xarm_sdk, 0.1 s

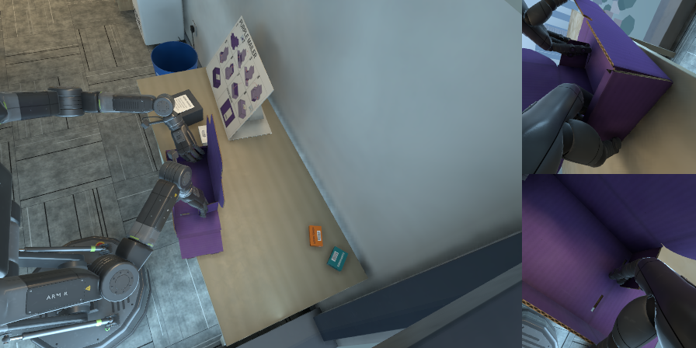R 487 31 828, -44 -8 -90, 90 -5 -43, 96, tips 15 -9 123, 21 104 125, 4 106 125, -13 106 122, -28 104 102. L 566 247 808, 49 -3 -87, 8 100 1, 10, tips 14 -35 124, 21 -60 125, 4 -60 124, -12 -61 122, -27 -59 109. Base. Camera 460 -434 1862, 27 44 -86, 94 -30 14
right.set_servo_cartesian([486.8, 30.9, 828.1, -154.2, 5.3, 89.6])
right.set_gripper_position(850)
right.move_thumb(15.3, -8.7, 122.9)
right.move_index(21.4, 104.4, 124.7)
right.move_middle(3.9, 106.1, 125.3)
right.move_ring(-12.9, 106.5, 121.5)
right.move_little(-27.9, 104.2, 102.3)
left.set_servo_cartesian([566.2, 246.6, 807.7, 179.4, 29.5, 175.0])
left.set_gripper_position(87)
left.move_thumb(14.5, -35.4, 124.2)
left.move_index(20.9, -60.2, 125.1)
left.move_middle(3.9, -60.3, 124.4)
left.move_ring(-12.4, -60.8, 121.5)
left.move_little(-27.4, -58.7, 109.4)
base.move(0.0, 0.0, 0.0)

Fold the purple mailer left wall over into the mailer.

right.set_servo_cartesian([486.8, 30.4, 827.8, -154.2, 5.8, 89.6])
right.move_thumb(16.3, -7.7, 123.9)
right.move_index(21.5, 105.6, 124.2)
right.move_middle(0.0, 104.9, 125.5)
right.move_ring(-10.4, 106.4, 121.5)
right.move_little(-27.9, 104.8, 102.3)
left.set_servo_cartesian([565.2, 246.2, 809.0, 179.0, 27.7, 174.8])
left.set_gripper_position(97)
left.move_thumb(14.5, -34.4, 124.2)
left.move_index(20.8, -60.9, 125.0)
left.move_middle(3.9, -61.3, 124.4)
left.move_ring(-12.4, -61.8, 121.5)
left.move_little(-27.5, -59.8, 109.4)
